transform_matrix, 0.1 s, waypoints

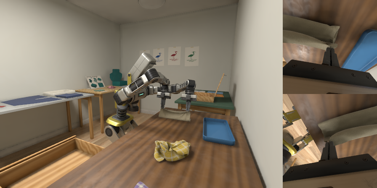R 296 36 894, -1 -25 -97, 100 -2 -1, 2. L 502 36 894, -1 -25 -97, 100 -1 -1, 2. Base. Camera 669 -1086 1203, -45 88 -17, 89 46 0
right matrix: 0.020 1.000 -0.014 0.296 0.968 -0.023 -0.252 0.036 -0.252 -0.008 -0.968 0.894; gripper: 0.002
left matrix: 0.012 1.000 -0.010 0.502 0.968 -0.015 -0.249 0.036 -0.249 -0.007 -0.968 0.894; gripper: 0.002
base: 0.000 0.000 0.000

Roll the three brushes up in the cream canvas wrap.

right matrix: 0.021 1.000 -0.013 0.294 0.971 -0.023 -0.238 0.040 -0.238 -0.008 -0.971 0.895; gripper: 0.003
left matrix: 0.012 1.000 -0.010 0.502 0.972 -0.014 -0.236 0.040 -0.237 -0.007 -0.972 0.895; gripper: 0.003
base: -0.001 0.000 0.000
